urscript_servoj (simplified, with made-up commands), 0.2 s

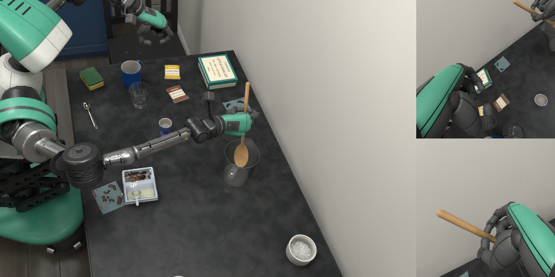R joints -32 126 54 75 106 -11 73, 816 -303 261, 57 71 -41, 81 -57 15, 0, tips 17 35 105, 19 56 107, 6 45 62, -10 43 56, -22 42 51. L joints 154 4 -81 65 89 -100 61, 564 -70 372, 0 0 -100, -100 0 0, 14, tips 17 -26 106, 17 -67 107, 6 -43 74, -10 -41 66, -22 -39 59. Torso joints 59. Camera 356 -1050 1214, 25 55 -79, 95 -28 11
right: servoj([-0.5576, 2.2027, 0.9338, 1.3076, 1.8515, -0.1993, 1.2735])
right: rq_move(254)
right: set_thumb([0.017, 0.035, 0.105])
right: set_index([0.019, 0.056, 0.107])
right: set_middle([0.006, 0.045, 0.062])
right: set_ring([-0.010, 0.043, 0.056])
right: set_little([-0.022, 0.042, 0.051])
left: servoj([2.6859, 0.0764, -1.4107, 1.1400, 1.5480, -1.7406, 1.0663])
left: rq_move(218)
left: set_thumb([0.017, -0.026, 0.106])
left: set_index([0.017, -0.067, 0.107])
left: set_middle([0.006, -0.043, 0.074])
left: set_ring([-0.010, -0.041, 0.066])
left: set_little([-0.022, -0.039, 0.059])
set_torso([0.059])

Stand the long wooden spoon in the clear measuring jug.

right: servoj([-0.6163, 2.1753, 0.9201, 1.3267, 1.8417, -0.1286, 1.2560])
right: rq_move(255)
right: set_thumb([0.019, 0.048, 0.099])
right: set_index([0.021, 0.043, 0.099])
right: set_middle([0.006, 0.044, 0.063])
right: set_little([-0.021, 0.041, 0.052])
left: set_middle([0.006, -0.043, 0.075])
left: set_ring([-0.010, -0.040, 0.066])
